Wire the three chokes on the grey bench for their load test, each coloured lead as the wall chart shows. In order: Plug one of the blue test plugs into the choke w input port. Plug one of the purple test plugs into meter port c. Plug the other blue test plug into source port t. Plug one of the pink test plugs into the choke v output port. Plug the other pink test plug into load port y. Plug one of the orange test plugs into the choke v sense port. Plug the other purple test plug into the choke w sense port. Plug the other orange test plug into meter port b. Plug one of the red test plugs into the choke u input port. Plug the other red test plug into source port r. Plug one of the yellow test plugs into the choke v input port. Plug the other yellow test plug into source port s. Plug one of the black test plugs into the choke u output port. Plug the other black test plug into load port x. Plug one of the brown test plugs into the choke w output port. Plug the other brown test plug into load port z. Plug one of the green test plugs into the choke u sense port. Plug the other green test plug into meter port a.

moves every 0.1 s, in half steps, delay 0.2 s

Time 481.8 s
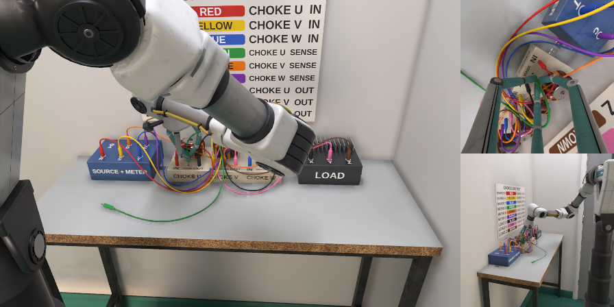C529 R462631483505593536507463593006t500490698i506505699m493505699e519573390

hold
R499500497
R499494497
R498492496
R496492495
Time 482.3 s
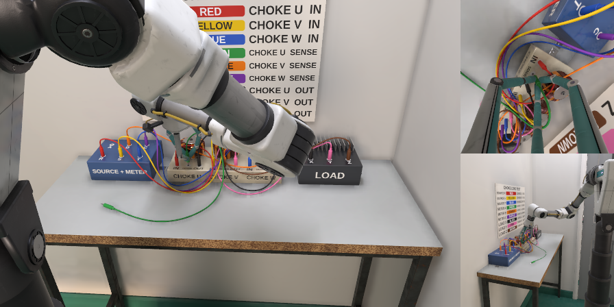C529 R461631483505593537507463593006t500490698i506506699m493505699e519573390

R497496493
R496502495
R498508496
R497510498
R498508496
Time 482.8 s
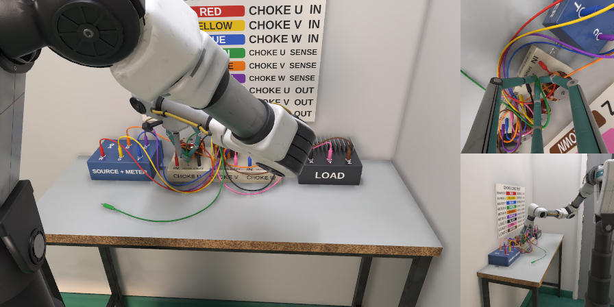C529 R461631482505593536507464593006t500490698i506505699m493505699e519573389

hold
hold
hold
R499506497
R499508497
hold
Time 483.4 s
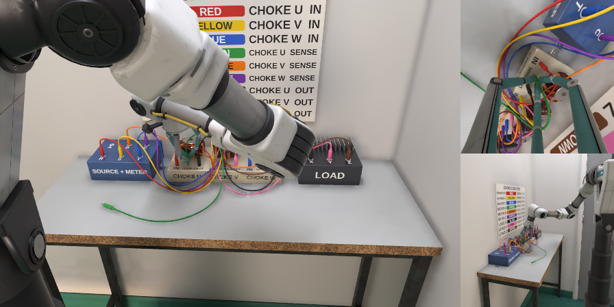C529 R461632482505593536507463593006t500490698i506506699m493505699e519573389

hold
hold
R498508496t500515495i480486490m522487490
R499512495t500516495i479486490
R497516493m522486489
R499520495
